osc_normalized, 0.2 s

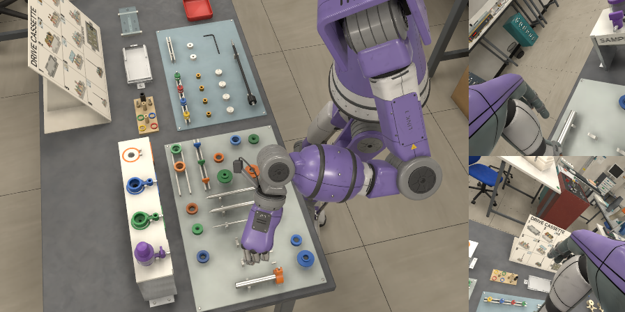R 356 3 480, 0 0 -100, 100 0 0, 96, tips 15 -12 123, 21 106 124, 4 106 125, -13 107 122. L 192 484 124, -8 -3 -100, -23 -97 5, 24, tips 15 -20 125, 15 -74 126, 6 -43 74, -10 -40 66. Base. Camera 191 944 1141, 6 -57 -82, -99 -11 0

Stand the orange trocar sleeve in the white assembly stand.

[0.000, 0.000, 0.000, 0.000, 0.000, 0.000, -1.00, 0.000, 0.000, 0.000, 0.000, 0.000, 0.000, 0.000, 0.000, 0.000, 0.000, 0.000, 0.000, -0.188, 0.033, -0.081, 0.062, -0.184, 0.460, 0.50, 0.000, 0.000, 0.000, 0.000, 0.000, 0.000, 0.000, 0.000, 0.000, 0.000, 0.000, 0.000, 0.000, 0.000, 0.000]
